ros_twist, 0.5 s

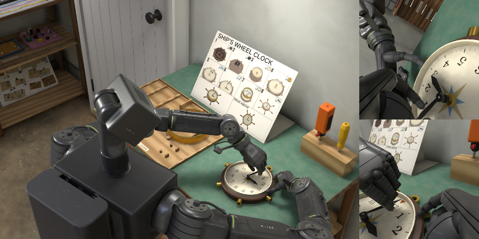R 576 -188 833, -13 66 -74, 98 20 1, 39, tips 16 4 104, 15 76 106, 5 37 61, -8 34 54, -17 33 49. L 590 -115 844, 31 -8 -95, 16 99 -3, 8, tips 13 -25 105, 13 -54 105, 6 -37 62, -8 -34 55, -18 -33 50. Base. Camera -530 -652 2054, 61 48 -63, 61 -79 -1

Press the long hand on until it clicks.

right_twist: {linear: {x: 0.000, y: 0.000, z: 0.000}, angular: {x: 0.00, y: 0.00, z: 0.00}}
right_gripper: {position: 0.040}
right_thumb: {thumb_x: 0.000, thumb_y: 0.000, thumb_z: 0.000}
right_index: {index_x: 0.000, index_y: 0.000, index_z: 0.000}
right_middle: {middle_x: 0.000, middle_y: 0.000, middle_z: 0.000}
right_ring: {ring_x: 0.000, ring_y: 0.000, ring_z: 0.000}
right_little: {little_x: 0.000, little_y: 0.000, little_z: 0.000}
left_twist: {linear: {x: 0.002, y: 0.010, z: -0.001}, angular: {x: 0.00, y: 0.00, z: 0.00}}
left_gripper: {position: 0.008}
left_thumb: {thumb_x: 0.000, thumb_y: 0.000, thumb_z: 0.000}
left_index: {index_x: 0.000, index_y: 0.000, index_z: 0.000}
left_middle: {middle_x: 0.000, middle_y: 0.000, middle_z: 0.000}
left_ring: {ring_x: 0.000, ring_y: 0.000, ring_z: 0.000}
left_little: {little_x: 0.000, little_y: 0.000, little_z: 0.000}
cmd_vel: {linear: {x: 0.000, y: 0.000}, angular: {z: 0.000}}
